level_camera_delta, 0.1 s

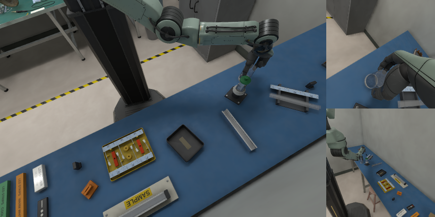R 385 613 535, -8 98 -17, 73 17 66, 59, tips 19 16 149, 31 94 150, 8 95 150, -14 49 80. Camera 689, -8 88 47, 100 9 0

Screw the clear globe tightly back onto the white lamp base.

R500500500500500500492t500504500i500495500m500495500r501500500
